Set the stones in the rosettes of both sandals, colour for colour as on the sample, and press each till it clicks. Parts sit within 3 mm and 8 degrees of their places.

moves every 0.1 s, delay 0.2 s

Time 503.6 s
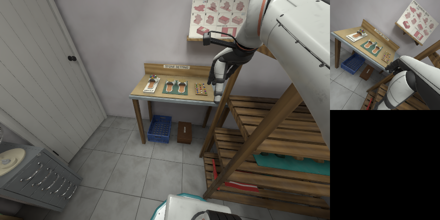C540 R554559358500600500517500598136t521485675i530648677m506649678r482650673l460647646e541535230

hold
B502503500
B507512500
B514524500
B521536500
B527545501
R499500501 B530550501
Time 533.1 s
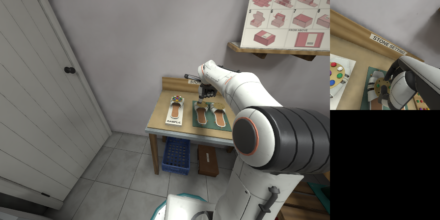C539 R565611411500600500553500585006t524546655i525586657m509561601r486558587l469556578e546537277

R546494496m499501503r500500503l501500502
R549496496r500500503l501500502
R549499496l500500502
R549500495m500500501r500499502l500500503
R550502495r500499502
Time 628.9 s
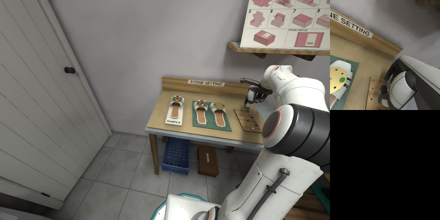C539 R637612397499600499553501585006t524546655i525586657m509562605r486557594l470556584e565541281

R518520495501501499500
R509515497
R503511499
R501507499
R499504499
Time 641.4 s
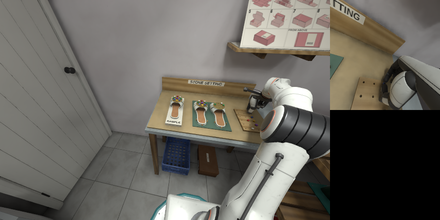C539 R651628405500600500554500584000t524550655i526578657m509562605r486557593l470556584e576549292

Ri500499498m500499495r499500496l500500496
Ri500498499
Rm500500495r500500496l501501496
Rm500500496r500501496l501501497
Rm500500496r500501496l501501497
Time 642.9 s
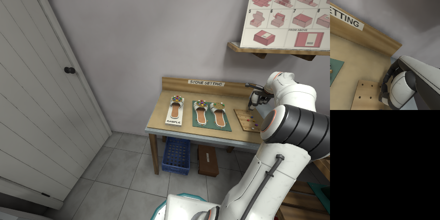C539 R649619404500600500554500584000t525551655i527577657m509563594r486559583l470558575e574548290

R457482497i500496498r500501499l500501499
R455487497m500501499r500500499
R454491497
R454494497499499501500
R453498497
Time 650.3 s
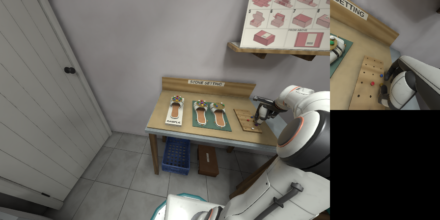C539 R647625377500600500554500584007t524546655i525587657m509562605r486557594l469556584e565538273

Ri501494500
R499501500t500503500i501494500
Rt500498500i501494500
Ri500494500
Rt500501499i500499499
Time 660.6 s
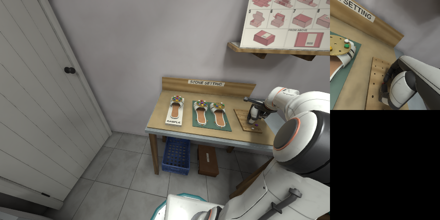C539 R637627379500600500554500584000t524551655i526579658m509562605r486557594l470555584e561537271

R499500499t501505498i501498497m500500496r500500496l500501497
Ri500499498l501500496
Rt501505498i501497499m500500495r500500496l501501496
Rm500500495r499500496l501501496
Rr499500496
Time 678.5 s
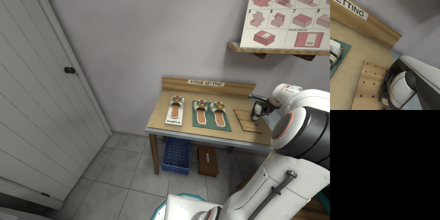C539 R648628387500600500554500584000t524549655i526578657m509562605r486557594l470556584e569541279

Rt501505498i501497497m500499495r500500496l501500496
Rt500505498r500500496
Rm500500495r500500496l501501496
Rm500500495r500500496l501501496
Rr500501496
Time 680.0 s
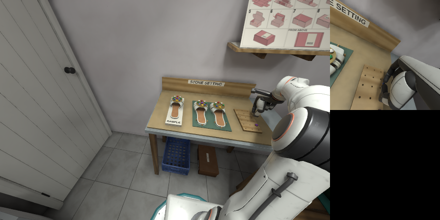C539 R646619387500600500550500587000t524550655i527577656m509563592r486559582l469558574e568540278

R459482511500482501500
R456487512501482501500
R454492512501483501500
R454497512500483501500
R455501512500483501500
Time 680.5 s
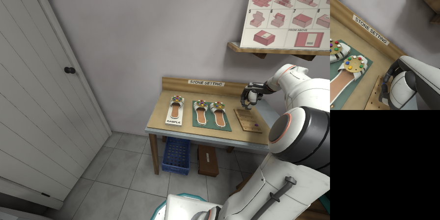C539 R625608393501600500516500599000t524550655i527577656m509563592r485560582l469558574e564539276

R456505512500482501500
R464507510500482501500
R475509506500484502500
R485509503500491502500
R492508502500497501500
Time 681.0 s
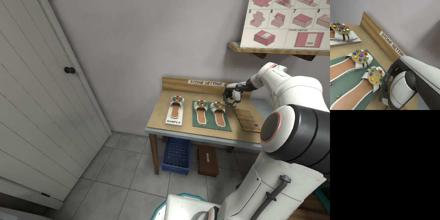C539 R604609399501600500486500599000t524550655i527577656m509563592r485560582l469558574e561539278

R496505500
R498503499t502504499i500496499r500501499
hold
hold
hold
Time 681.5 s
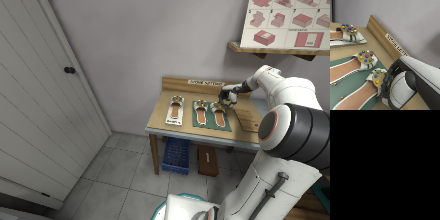C539 R600613400500600500477501597000t524550655i527577656m509563592r485560582l469558574e561539280

hold
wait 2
R499500499
R498502499
R498502499
R499502499
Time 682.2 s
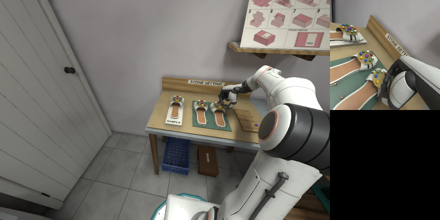C539 R599613400500600500477500597000t525550655i526577657m509563592r486560581l469558574e561539280

R499501499
R500501499
R500501499
hold
hold
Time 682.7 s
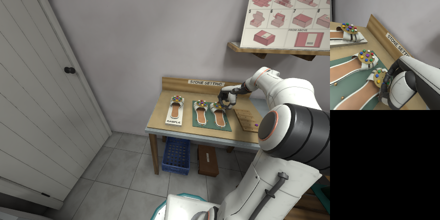C539 R599615400500600500477500597000t525550655i526577657m509563592r486560581l469558574e561539280

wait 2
Rt500502499i500498499
R500499499t500499500i500499500
R500498499i500501500
R500497499t500498500i500502500
R500496499t500497500i500504500m500500501r500500501l500500501
R500494499t500493500i499510500m500500503r500500504l500500504
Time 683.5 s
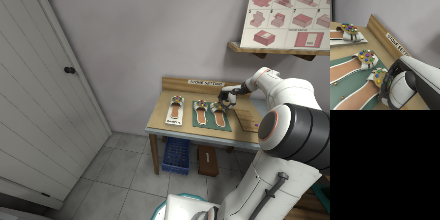C539 R599615400500600500477500597000t525549655i526577657m509563592r486560581l469558574e561539280

R502491497t500495500i499510500m500496506r500500505l500500505
R506489494501501500500t499498499m500500509r500497508l501497507
R513489490501507500500m499500509r500498506
R519490485500514500500m499502507r500500503l501498504
R528491479500517500500m500500503r500500503l501500503
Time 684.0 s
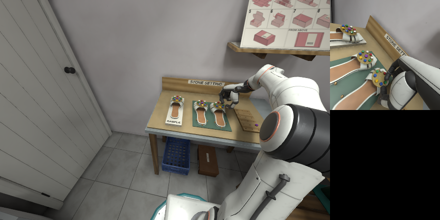C539 R601611399500600500479500598010t525544655i525589657m509561599r486558589l469557581e561539279

R536492474500518500500m500500502
R541496471500518500500
R543500469499517499500r500499502
R544504468499517499500r500499501
R543509468499517499500
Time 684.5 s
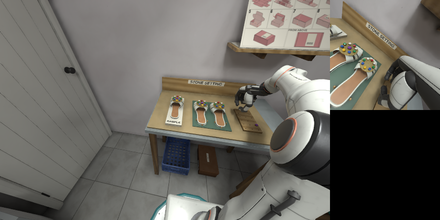C539 R619608387499600501512499599010t524544654i525589657m509562605r486558593l470556584e559536271

R541516470499517499500m500500501
R537522473500517499500
R528525480500517499500
R517523487499516499500
R508518494499510498500
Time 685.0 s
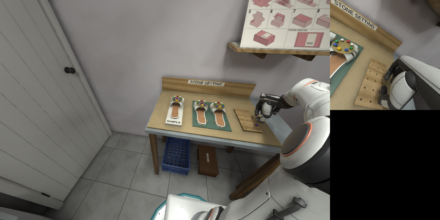C539 R641616371499600501543500590010t524544654i525589657m509561605r486557594l470556584e560535267

R503514497
R500509499
R499505499
hold
hold
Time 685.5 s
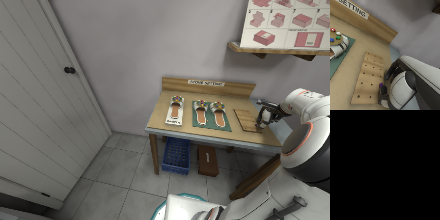C539 R645624369500600501554500584010t524544654i525589657m509561605r486557594l470556584e561536267

R500500500
hold
hold
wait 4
R498505500t500505500i500494499
R497509500
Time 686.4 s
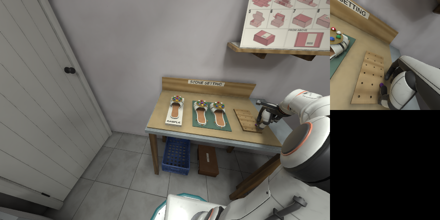C539 R645625369500600500553500585010t524544654i525589657m509561605r486557594l470556584e561536267

R498508500
R499501500500501500500t500502500i501495500
Rt500497500
R500499500500500500500i500495500
Ri500495500
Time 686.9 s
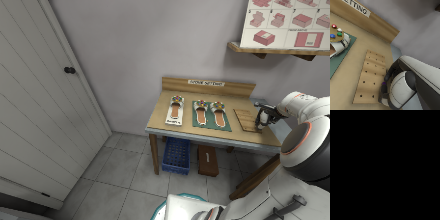C539 R644628369500600500554500584003t524549655i525584656m509561605r486557594l470556584e561536267

Rt500499500i500495500
Ri501495500
Rt500503500i500499499m500501500
Rt501506499i501497498m500501497r500500497l500500497
Rm500499495r500500496l501500496
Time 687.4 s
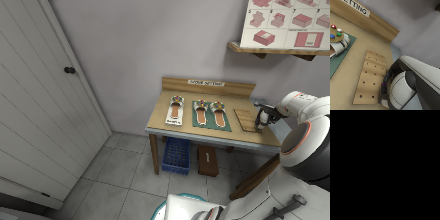C539 R645628369500600500554500584002t524546654i526577657m509561605r486557594l470556584e561536267

R499499499t501506498i501496498m500500495r500500496
R499497499m500500495r500500496l501501496
R500495499m500500495r500500496
R500492500t500505498m500500496r500501496l501501497
R499490500i500496498m500500496r500501496l500501497
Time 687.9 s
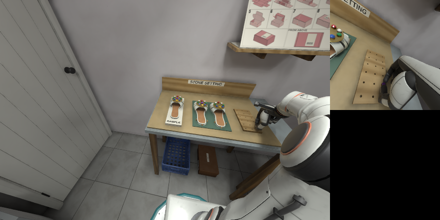C539 R644627369500600500554500584001t524547655i527578657m509562600r486557589l470556580e561536267

R498486500m500500496r500501496l500501497
R497483501
R493479505m500501498r499502498l500501498
R488478509t501504499i501497499m500501500r499502500l501500500
R478477516m500501502r499501501l500500501
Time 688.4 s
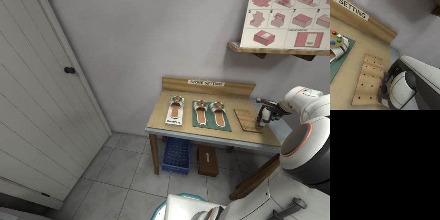C539 R644622369500600500554500584001t524547655i526578657m509562593r486558583l470558575e560535266

R470478522m500500503r500500502l501499502
R465481526m500500503r500500502l501499502
R465487526500499500500i500496498
R464492527t500504498
R463495527m500500499r500500499l500500499
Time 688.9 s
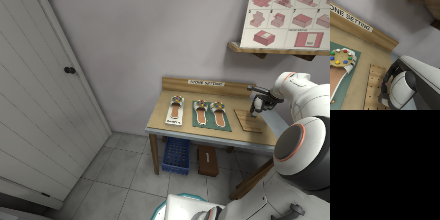C539 R631610379500600500554500584001t524548655i526578658m509562595r486559584l470557576e556535266

R462497528t500505497i501495497m500500498r500501498l500501498
R463500527m500501497r500501497
R463503528
R464505526t501505498i501496498m500500498l501500499
R471507521
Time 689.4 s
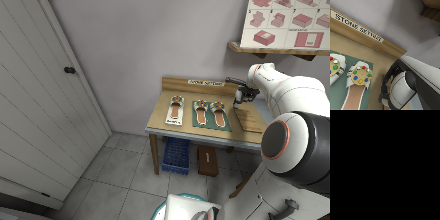C539 R611608394501600500553500584002t524548655i526578657m509563594r486560583l469558575e554535270

R479507515
R488508509
R493506504
R497504501
R499502500
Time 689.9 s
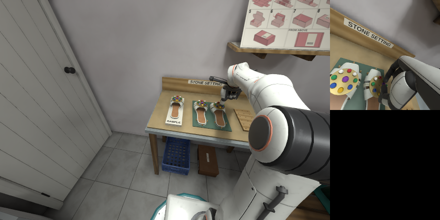C539 R597611404501600500553500585002t524548655i526578658m509563592r486560582l470558574e553537276

R500501499
hold
hold
hold
hold
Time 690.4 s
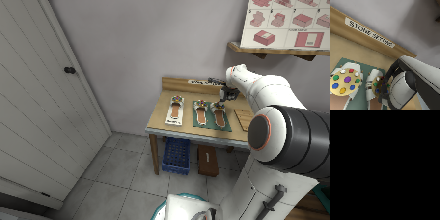C539 R596613405500600500553500585002t524548655i526578658m509563592r486560582l470558574e553537276

hold
R500498499
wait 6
R499501499
R498502500
R498502500
R499502499
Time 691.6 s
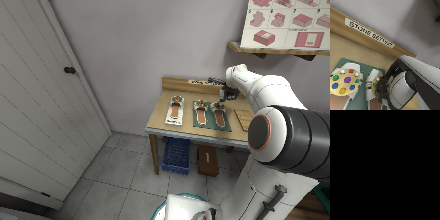C539 R596613405500600500553500585002t524548655i526578658m509563592r486560582l470558574e553537276

hold
R500501499
hold
R500501498
hold
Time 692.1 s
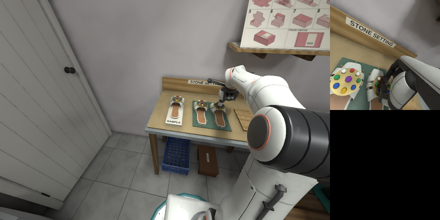C539 R596614405500600500553500585002t524548655i526578658m509563592r486560582l470558574e552537276

Rt500503499i500497499m500500501r500500501l500500501
Rm500500503r500500502l500500502
Rr500499502l500499502
Ri501497498m500500503r500499502l501499502
hold
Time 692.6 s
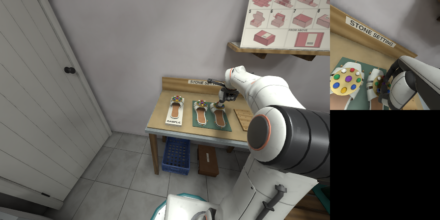C539 R596615405500600500553500585001t524548655i526579658m509563592r486560583l469558575e552537276

hold
hold
R500499499i500498499m500500501
R500498499t500501500i500499500m500500501
Rt500499500i500501500m500500499
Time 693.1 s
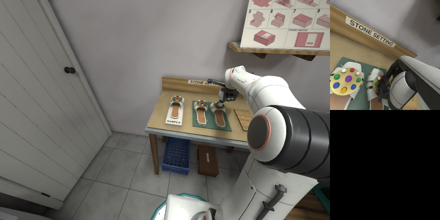C539 R596615405500600500553500585001t524548655i526579658m509563596r486559585l470557577e552537276

R500497499t500498500m500500499
R500495499t500497500i500503500
R500494499t500499500i499505500m500500503r500500503l500499502
R500492499t500502500i499504499r500498504l500499505
R500490499t500503500m499499508r500497505l500499506
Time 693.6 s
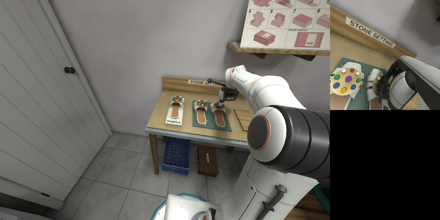C539 R596614405500600500553500585004t524546655i526580658m509563595r486559585l470557577e552537276

R500492499m499499507r500498504l501499503
Rt500502500r500500503l501500502
Rm500501503l501500502
Rm500501502r500501502
Rt500503500i500497500l500500501
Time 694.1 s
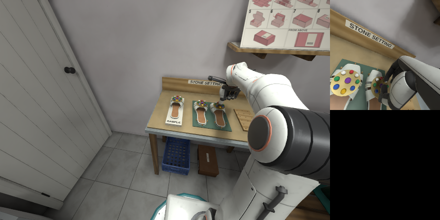C539 R596611405500600500553500585003t524549655i525585657m509561603r486556591l470555583e552536276

R503497499t500505500i501495500
R506495498i501495500
R511495496t500504500i501494500
R515498495t500504500i500494500
R513500495i500494500
R508502497t500504499
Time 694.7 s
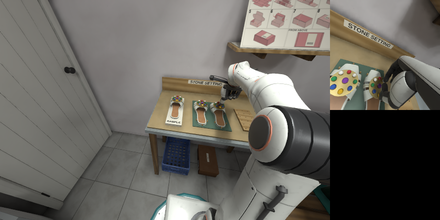C539 R598610405500600500553500585000t524554655i526580657m509562605r486557593l470556585e553537276

R505503498t500502498i500497498
R503503498t501506497i502493496m500500497r499501498l500500497
Rt501502499i501496498m500500495r499500496l501501496
R500500499r500500496
Rt500502499m500500495r500500496l501501496
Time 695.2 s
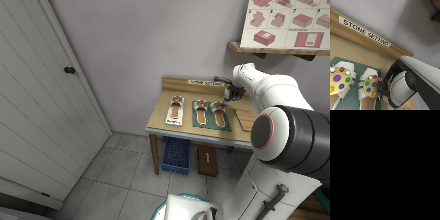C539 R603611403500600500553500585000t524558654i526575657m509562605r486557593l470556584e554537276

Rt500501499i500498499m500500496r500501497l500501497
Rr500501497
hold
hold
hold
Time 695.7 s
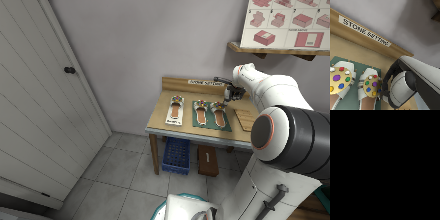C539 R603611403500600500553500585000t524557654i527574657m509562597r486558586l469557578e554537276

R499503499
R499507499i501499499
R500512499
R500514498
R500517497i500499500
R500520496t500505498i500495498
R500520496t501509497i501491497m500501498r499501498l500500499
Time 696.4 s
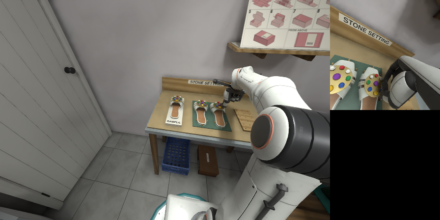C539 R603614404500600501553499585000t525557653i528574655m509562597r486558586l470557578e554537276

Rt501511497i501490497m500500496r499501497l500501497
R500511497m500500496r500501496
R500503497i501489497m500500496r500501496l501501497
R500495497t502511497m500501497r500501497l500501497
R500489499m500501497r500501497
